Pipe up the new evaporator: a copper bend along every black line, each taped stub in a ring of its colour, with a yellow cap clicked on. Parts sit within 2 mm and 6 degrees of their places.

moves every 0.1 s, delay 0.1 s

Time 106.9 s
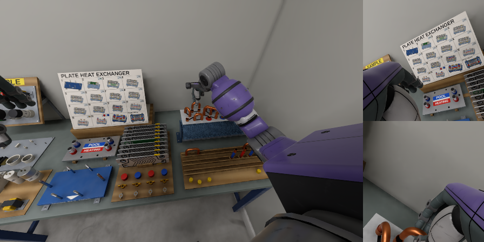C543 R521593381499600505488495599008t515535624i523559625m506558625r489543555e569579304 L422539292500600500545500411096t515512623i521394624m504394625r487393622e385510215 E473544

R500501500
hold
R501502500501498500500
R501504500501496500500
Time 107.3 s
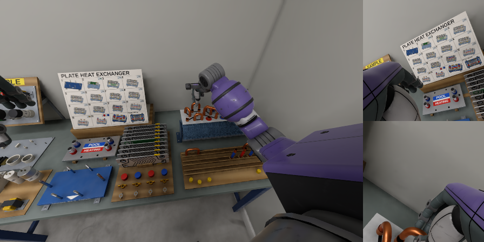C543 R521594381499600505487495599008t515535624i523559625m506558625r489543555e570579303 L422539292500600500545500411096t515512623i521394624m504394625r487393622e385510214 E473544

R500505499
R500505499
R500505500
R500505501
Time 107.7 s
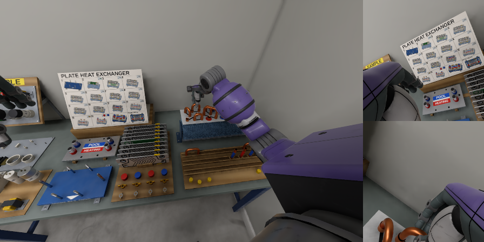C543 R521596381499600506484494599008t515535624i523559625m506558625r489543555e570580302 L422539292500600500545500411096t515512623i521394624m504394625r487393622e385510215 E473544

R500505500
R500505500
R500504500
R500503500
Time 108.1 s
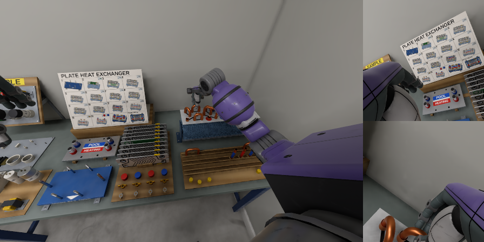C543 R521598381499600506484494599008t515535624i523559625m506558625r489543555e571581301 L422539292500600500545500411096t515512623i521394624m504394625r487393622e385510215 E473544

R500502500
hold
hold
Rt500505499i500498499m500497499
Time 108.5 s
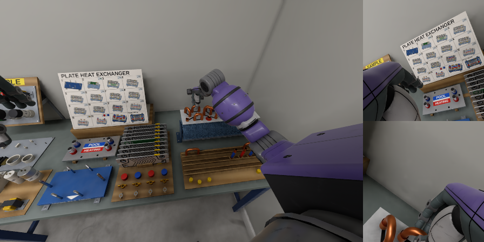C543 R521598381499600506484494599008t515535624i523558625m506558625r489543555e571581301 L422539292500600500545500411096t515512623i521394624m504394625r487393622e385510215 E473544

Rt500499500i500499500m500499500
Ri500501500m500501500
Rt500499500i500502500m500502500
Rt500499500i500503500m500503500
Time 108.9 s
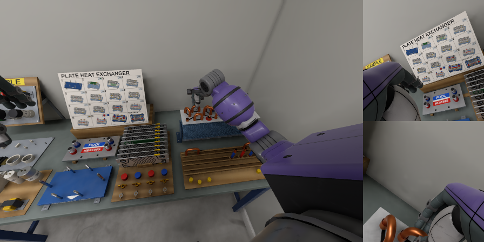C543 R521599381499600506484494599011t515533624i524560625m506559625r489543555e571581301 L422539292500600500545500411096t515512623i521394624m504394625r487393622e385510215 E473544

Rt500498500i500503500m500503500
Rt500494500i500506500m500507500r500499504
Rr501499505
Rr501499505
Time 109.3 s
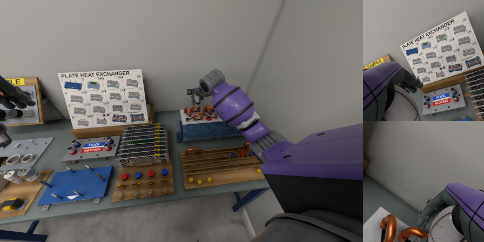C543 R521599381499600506484494599022t515529624i524565625m506566625r490542559e571581301 L422539292500600500545500411096t515512623i521394624m504394625r487393622e385510215 E473544

Rr500499506
Rr500499505
Rr500499504
R500493499
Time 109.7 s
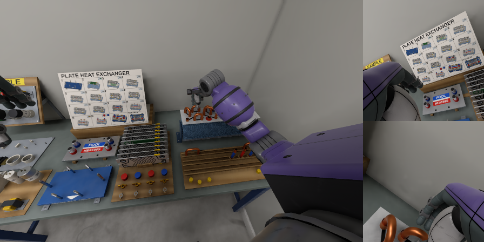C543 R521599381499600506484494599024t515527624i524567625m506567625r490540565e571581301 L422539292500600500545500411096t515512623i521394624m504394625r487393622e385510215 E473544

R500481497
R501473488
R503473472499500500500
R505480458498501500500
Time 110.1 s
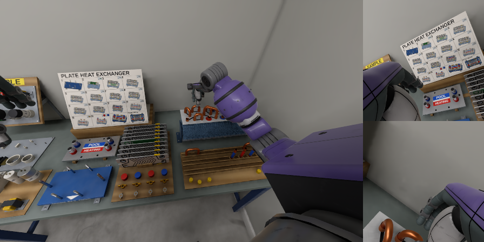C544 R522589375499600506484494599025t515527624i524567625m506567625r490540566e573579302 L422539292500600500545500411096t515512623i521394624m504394625r487393622e385510214 E473544

R505492451
R505507450498501499500
R505521454497501499500
R503533461
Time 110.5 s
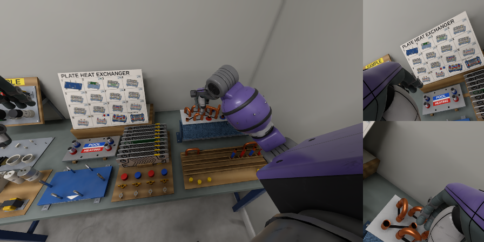C543 R524591355500600504485496599025t515527624i524567625m506567625r490540566e580584293 L422539292500600500545500411096t515512623i521394624m504394625r487393622e385510215 E473544

R502542470498501500500
R501548477498501500500
R501551481498501500500
R501550484498501500500e508509472
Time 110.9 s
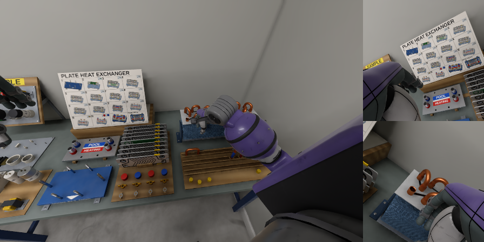C543 R524610344500600501487499599025t515527624i524567625m506567625r490540566e585590278 L422539292500600500545500411096t515512623i521394624m504394625r487393622e385510215 E473544

R501548487
R501541491499500499500
R500530495
R500518498
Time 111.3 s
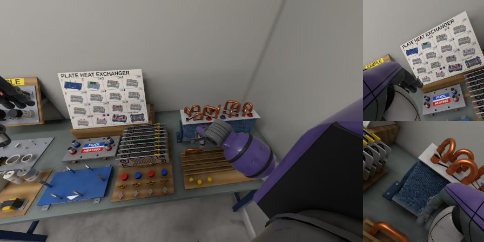C543 R525628339500600499487501599025t515527624i524567625m506567625r490540566e586593269 L422539292500600500545500411096t515512623i521394624m504394625r487393622e385510214 E473544

R500508499
hold
R500500500
hold
R500509501t500505500i500496500m500495500
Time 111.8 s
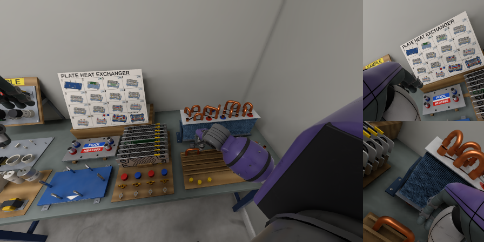C543 R525630339500600499487501599025t515527624i524567625m506567625r490540566e586593268 L422539292500600500545500411096t515512623i521394624m504394625r487393622e385510214 E473544

R500525501
R500530500500501501500t500505500i500496500m500495500
R500519499t500504500i500496500m500495500
R500508500500500500500t500504500i500496500m500495500
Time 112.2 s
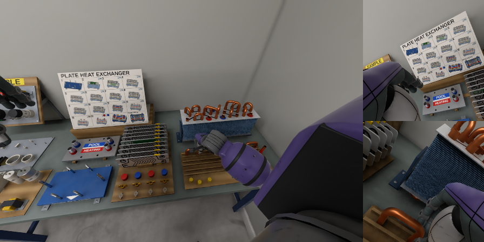C543 R525639339500600499488501599013t515533624i524562625m506561626r490540566e585595265 L422539292500600500545500411096t515512623i521394624m504394625r487393622e385510214 E473544

Rt500504500i500496500m500494500
R500500500t500505500i500496500m500494500
Rt500500499i500496501m500499500
Rt500500499i500496500
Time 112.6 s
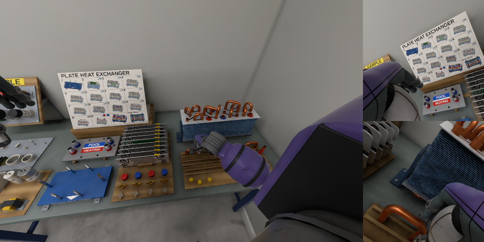C543 R525640339500600499488501599007t515535625i524557626m507556626r490540566e585595265 L422539292500600500545500411096t515512623i521394624m504394625r487393622e385510214 E473544

Rt500503499i500499499m500497498
Rt501509498i499498499m499494498r500500499
Rt501513496i499497498m499493497r500500497
Rt501512497
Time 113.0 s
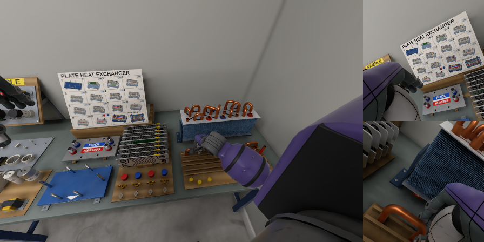C543 R525640339500600499488501599004t515537624i524557625m506555626r490540564e585595265 L422539292500600500545500411096t515512623i521394624m504394625r487393622e385510214 E473544

Ri499495498r500499498
Rm500495498r500499498
Rt500509497r500499498
Rm500496499r500499498
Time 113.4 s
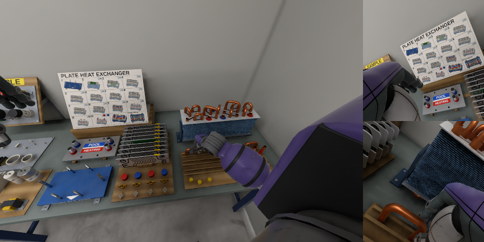C543 R525640339500600499488501599003t515538624i524558625m506555625r490539561e585595265 L422539292500600500545500411096t515512623i521394624m504394625r487393622e385510214 E473544

Rm500497499r500499498
Rr500499498
hold
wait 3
R501488501
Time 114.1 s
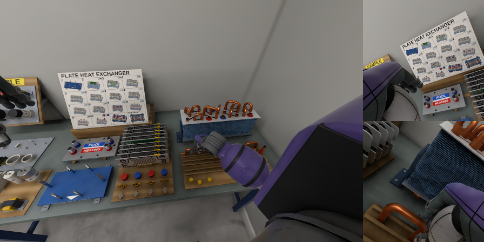C543 R525640339500600499488501599003t515538624i524558625m506555626r490538559e585595265 L422539292500600500545500411096t515512623i521394624m504394625r487393622e385510214 E473544

R503475502500501500500
R510463506500503500500
R517458509500505501500
R522455511500507501500e513486514
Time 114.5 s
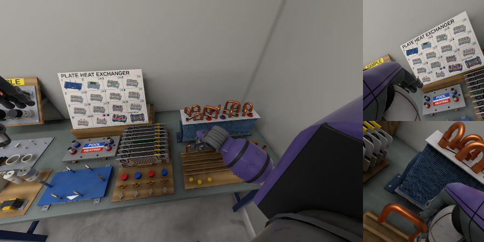C543 R528628341500600500491500600003t515538624i524558625m506555626r490538559e587592269 L422539292500600500545500411096t515512623i521394624m504394625r487393622e385510214 E473544

R525456512500508500500
R526456513500508500500
R525457512500508501500
R525456512501508501500
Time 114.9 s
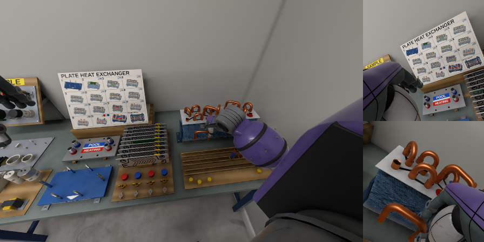C543 R538609346498600500503500600003t515538624i524558625m506555626r490538559e592586275 L422539292500600500545500411096t515512623i521394624m504394625r487393622e385510214 E473544

R525458512501508501500
R526457513501508500500
R526458513500509500500
R528460515500509501500e508479520
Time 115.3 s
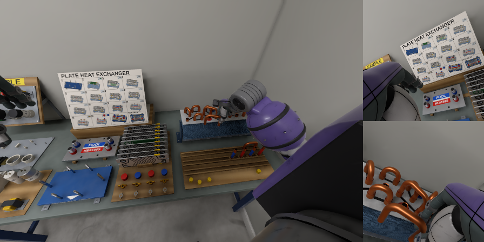C543 R549590352497600502515498599003t515538624i524558625m506555626r490538559e594580283 L422539292500600500545500411096t515512623i521394624m504394625r487393622e385510215 E473544

R530464518501508501500e517470516
R534471523501508500500e516470512
R536481527501508500500e509479509
R534499529501508500500
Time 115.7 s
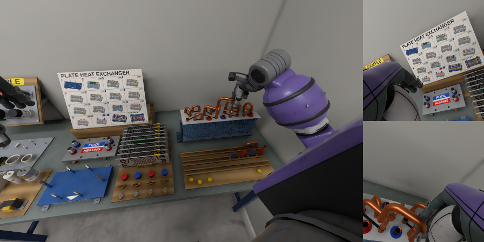C543 R563576360496600503527498596003t515538624i524558625m506555626r490538559e600569288 L422539292500600500545500411096t515512623i521394624m504394625r487393622e385510214 E473544

R531516528501507500500
R521530520501507500500
R510539510501506500500
R503535503
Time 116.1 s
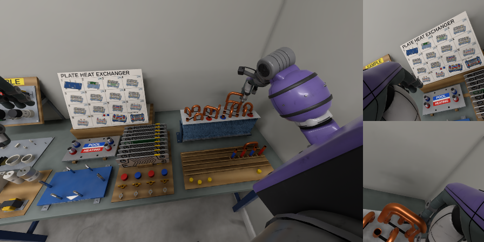C544 R574584370496600504537498593003t515538624i524558625m506555626r490538559e599572286 L422539292500600500545500411096t515512623i521394624m504394625r487393622e385510214 E473544

R500525500501501500500
R500512500
R500505499
hold
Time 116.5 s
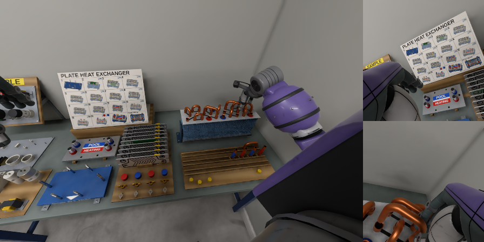C543 R575593371496600505539497592003t515538624i524558625m506555626r490538559e598575283 L422539292500600500545500411096t515512623i521394624m504394625r487393622e385510214 E473544

hold
hold
R499502500500500498500
R499504500500499496500
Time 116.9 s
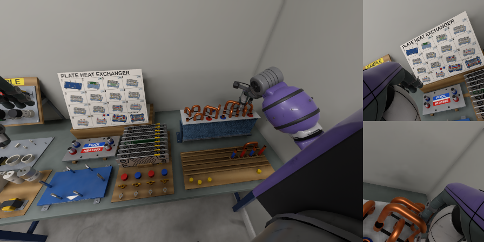C543 R575594371497600505539497592003t515538624i524558625m506555626r490538559e598575283 L422539292500600500545500411096t515512623i521394624m504394625r487393622e385510214 E473544

R499504500500499497500
R500504499
R500505499
R500505500
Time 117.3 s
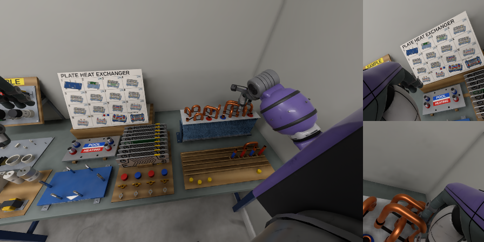C543 R575595370500600505538496592003t515538624i524558625m506555626r490538559e598576283 L422539292500600500545500411096t515512623i521394624m504394625r487393622e385510214 E473544

R500505500
R500505500
R500504500
R500503500
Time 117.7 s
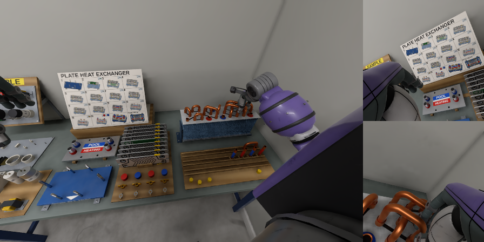C543 R575598370500600505538496592003t515538624i524558625m506555626r490538559e598576282 L422539292500600500545500411096t515512623i521394624m504394625r487393622e385510214 E473544

hold
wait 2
Rt500504498i499497499m500498499
Rt500501500i500499500m500499500
Rt500499500i500501500m500501500
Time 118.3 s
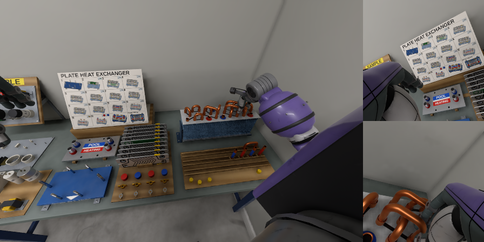C543 R575598370500600505538496592004t515537624i524558625m506555626r490538559e598577282 L422539292500600500545500411096t515512623i521394624m504394625r487393622e385510214 E473544

Rt500499500i500502500m500502500
Rt500498500i500503500m500503500
Rt500497500i500503500m500504500
Rt500492500i500508500m500511500r500501503
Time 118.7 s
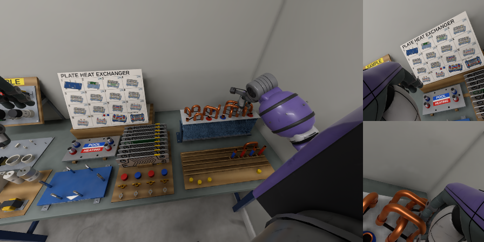C543 R575598370500600505538496592009t515535624i524561626m506557626r490538559e598576282 L422539292500600500545500411096t515512623i521394624m504394625r487393622e385510214 E473544

Ri500506500r500501504
Rt500494500m500506500r500501505
Rr500501504
Rr500501503
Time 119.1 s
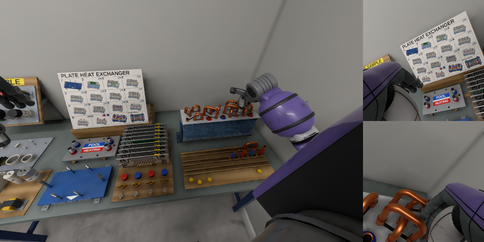C543 R575598370500600505538496592024t515528624i524567626m506567626r490539564e598576282 L422539292500600500545500411096t515512623i521394624m504394625r487393622e385510214 E473544

hold
hold
hold
R503497496
R510492489
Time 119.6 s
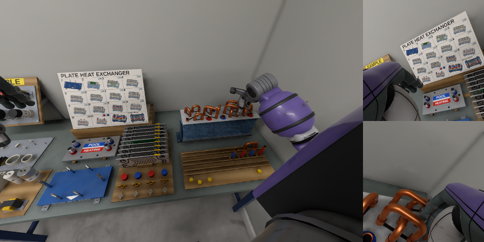C543 R575597370500600505538496592025t515527624i524567626m506567626r490540566e598576281 L422539292500600500545500411096t515512623i521394624m504394625r487393622e385510214 E473544

R519494481499503500500
R530504472498506500500
R535518470498508500500
R535529475498509500500
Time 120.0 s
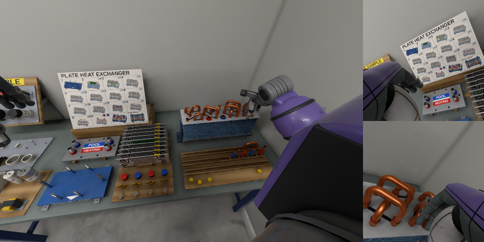C543 R586599359500600503545497589025t515527624i524567626m506567626r490540566e602579270 L422539292500600500545500411096t515512623i521394624m504394625r487393622e385510214 E473544

R533536481498509500500
R532541484498509499500e498510473
R528542486498509499500e497509477
R524543488499508500500e494509482
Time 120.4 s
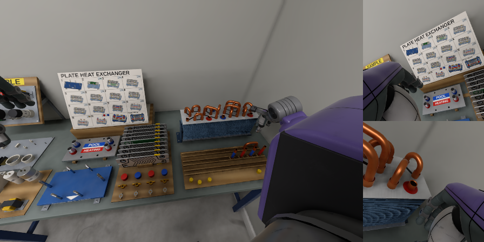C543 R600616352500600500556500583025t515527624i524567626m506567626r490540566e601584259 L422539292500600500545500411096t515512623i521394624m504394625r487393622e385510214 E473544

R517537491499506500500
R509529495
R502519498
hold
